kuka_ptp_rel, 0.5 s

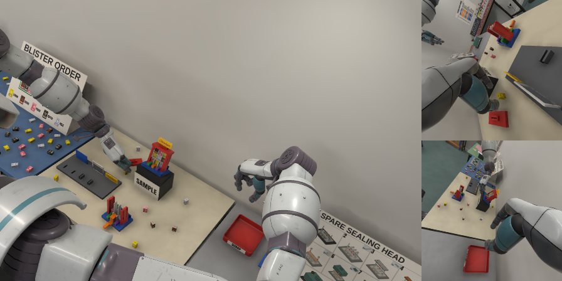R joints 80 72 -63 93 114 -75 -58, 636 -432 330, 1 0 -100, 27 96 0, 21, tips 21 29 153, 22 87 155, 9 54 93. L joints 106 39 -137 93 2 22 32, 666 114 57, 41 -24 -88, 35 93 -10, 22, tips 22 -28 153, 22 -88 155, 9 -54 93. Torso joints 546. Base. Camera -224 -643 1274, 69 30 -66, 53 -83 17

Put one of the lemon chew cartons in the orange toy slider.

R: PTP_REL {A1 0.03, A2 -0.09, A3 -0.02, A4 -0.05, A5 -0.06, A6 -0.03, A7 0.05}
R: GRIP(20.7)
L: PTP_REL {A1 -0.40, A2 -0.14, A3 0.13, A4 -0.66, A5 -0.01, A6 0.56, A7 -0.09}
L: GRIP(21.9)
